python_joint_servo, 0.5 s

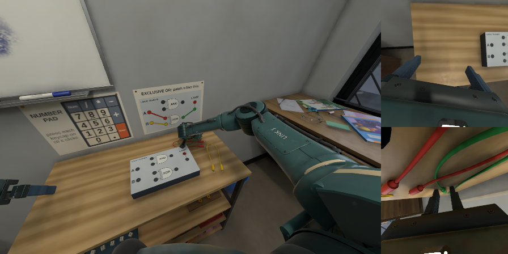R joints 85 24 -122 65 46 -68 -66, 657 -306 797, 52 -56 -64, 74 67 0, 26. L joints 111 81 -108 129 -103 66 -144, 431 296 960, 48 -13 -87, -27 -96 0, 110. Torso joints 344. Base. Camera 110 -34 1289, 75 -32 -58, -39 -92 0
right.servo_j([1.492, 0.411, -2.121, 1.138, 0.799, -1.190, -1.148])
right.gripper.move(0.026)
left.servo_j([1.941, 1.412, -1.885, 2.256, -1.792, 1.144, -2.513])
left.gripper.move(0.110)
torso.move(0.344)
base.move(0.000, 0.000, 0.000)

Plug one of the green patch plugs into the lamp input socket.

right.servo_j([1.550, 0.404, -2.101, 1.047, 0.894, -1.175, -1.274])
left.servo_j([1.939, 1.412, -1.887, 2.256, -1.796, 1.141, -2.512])
torso.move(0.346)
